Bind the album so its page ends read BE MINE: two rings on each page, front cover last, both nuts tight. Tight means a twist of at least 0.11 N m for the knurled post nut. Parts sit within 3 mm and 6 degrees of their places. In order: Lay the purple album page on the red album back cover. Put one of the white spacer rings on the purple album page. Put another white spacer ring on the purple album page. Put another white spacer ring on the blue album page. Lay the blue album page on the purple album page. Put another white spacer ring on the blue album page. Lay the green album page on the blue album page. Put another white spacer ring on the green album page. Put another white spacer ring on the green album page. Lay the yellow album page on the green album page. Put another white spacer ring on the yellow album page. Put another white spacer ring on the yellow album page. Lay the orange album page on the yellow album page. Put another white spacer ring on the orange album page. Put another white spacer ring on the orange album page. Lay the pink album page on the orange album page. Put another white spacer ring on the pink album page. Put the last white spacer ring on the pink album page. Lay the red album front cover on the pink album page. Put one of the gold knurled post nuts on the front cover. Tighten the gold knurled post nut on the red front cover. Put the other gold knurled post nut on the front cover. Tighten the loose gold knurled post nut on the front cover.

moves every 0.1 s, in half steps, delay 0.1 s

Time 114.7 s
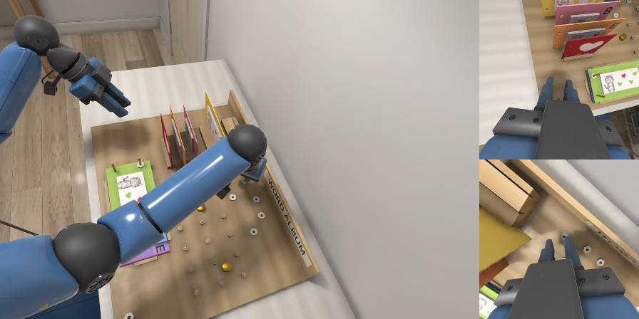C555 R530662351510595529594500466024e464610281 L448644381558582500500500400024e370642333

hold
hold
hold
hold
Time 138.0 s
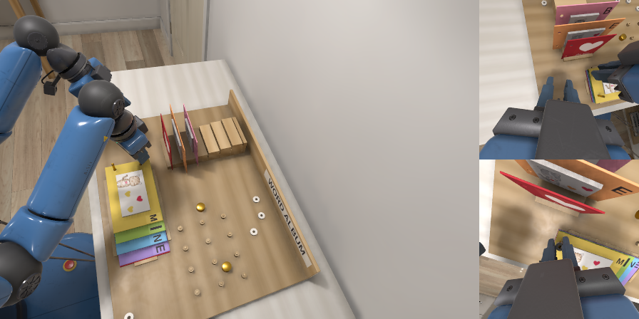C555 R461658355513598516577500436016e427631276 L448644381558582500500500400024e370642333

R500532500
R500520500
hold
hold
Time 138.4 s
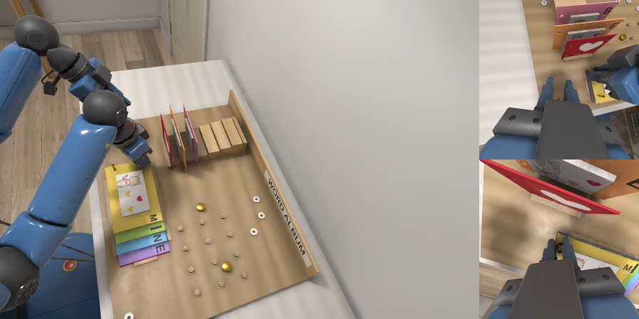C555 R462663355513598516577500436016e426632275 L448644381558582500500500400024e370642333

hold
R500500500500500500510
R500500500500500500508
hold
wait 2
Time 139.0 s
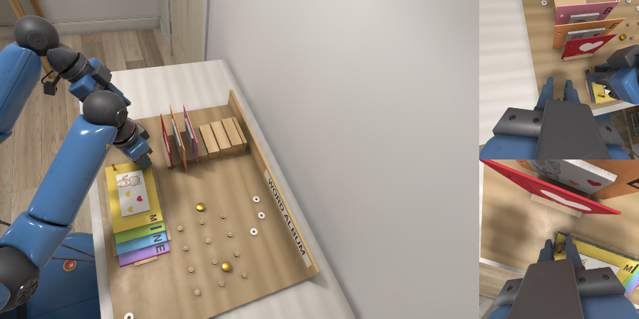C555 R462663355513598516577500436025e426632275 L448644381558582500500500400024e370642333

hold
R498484499
R500454500
R515440492500498500500
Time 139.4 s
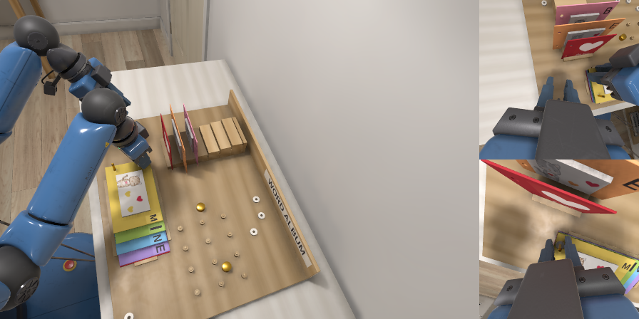C555 R461658355513598516577500436024e427631276 L448644381558582500500500400024e370642333

R541444477503494499500
R564460464503492499500
R582474455503490499500
R591484452503488499500
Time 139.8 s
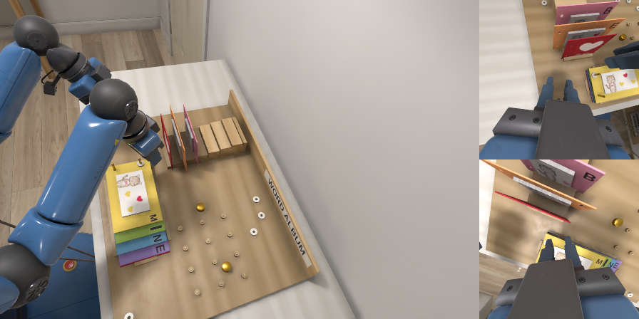C555 R472650349513597518580501440024e431630276 L448644381558582500500500400024e370642333

R593488454503488499500
R593494459503488497500
R595500466503488497500
R597510474503488497500
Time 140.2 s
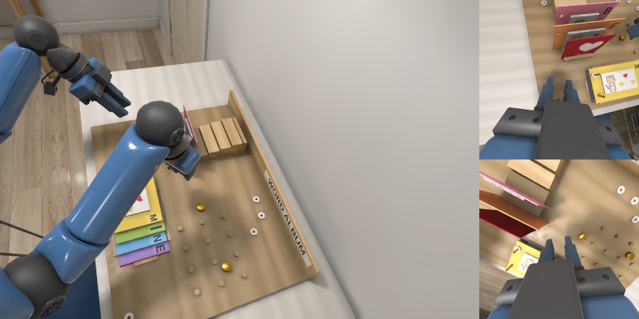C555 R496648338512597522586501449024e442629272 L448644381558582500500500400024e370642333

R600520484503488497500
R599528494503488497500
R596534502503488497500
R595538505503488497500
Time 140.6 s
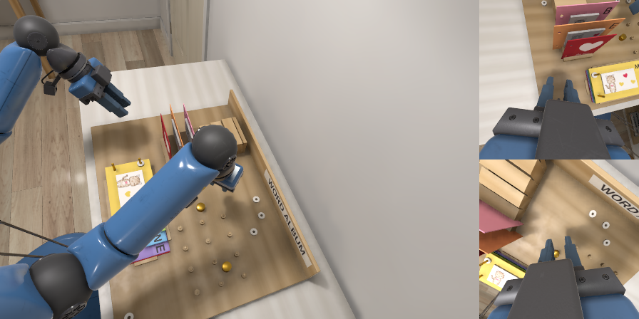C555 R518654336511596526591501458024e454623272 L448644381558582500500500400024e370642333

R594538507503488497500
R584534506503490497500
R568526505503492499500
R543516503503496499500
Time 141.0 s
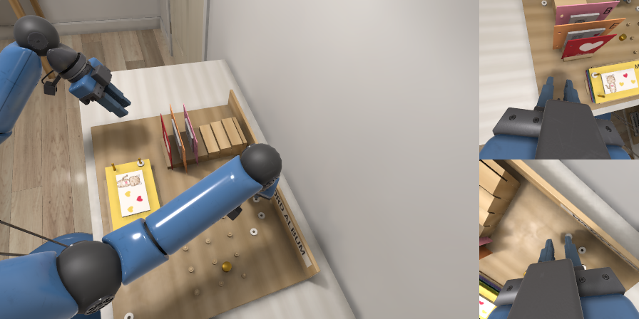C555 R537661337510595529594501465024e466613274 L448644381558582500500500400024e370642333

R518506502
R502500501501500498500
R497500501
hold
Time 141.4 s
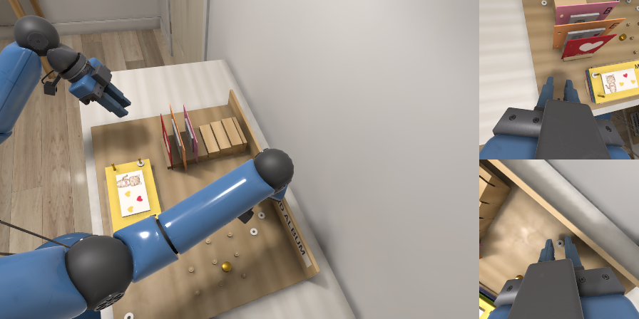C555 R539662337510595529594500466024e467611275 L448644381558582500500500400024e370642333

hold
hold
R499512502
R497522501
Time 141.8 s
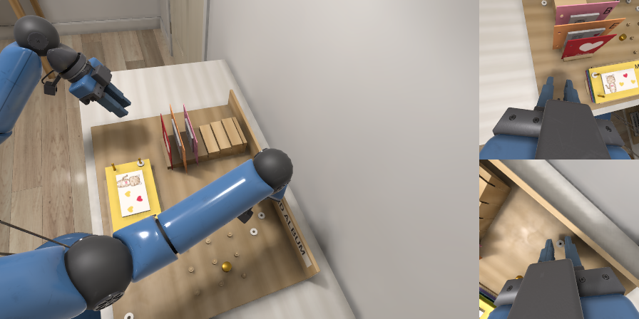C555 R539664338510595529594500466024e467611275 L448644381558582500500500400024e370642333

R497526501
R497524501
R499516502
R500510500
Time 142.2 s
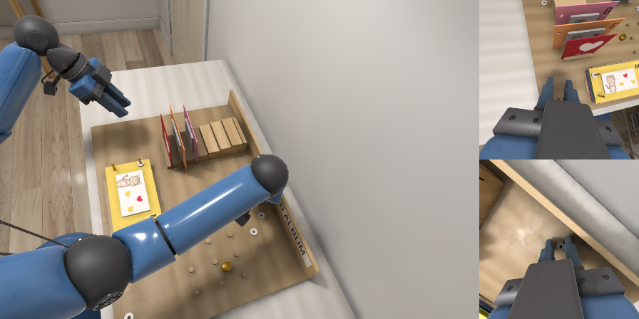C555 R538669338510595529594500466024e467611275 L448644381558582500500500400024e370642333

hold
hold
R500500500500500500476
hold
hold
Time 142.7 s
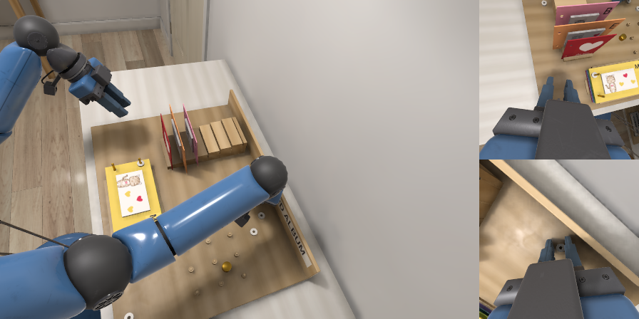C555 R538669338510595529594500466024e467611275 L448644381558582500500500400024e370642333

hold
hold
hold
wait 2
R489480501
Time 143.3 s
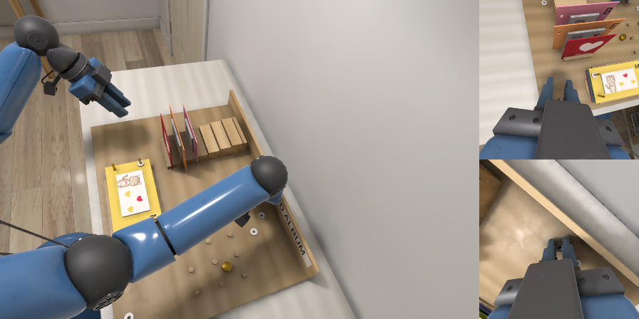C555 R539669338510595529594500466016e467611275 L448644381558582500500500400024e370642333

R474460502
R445464507
R417480511
R403486513
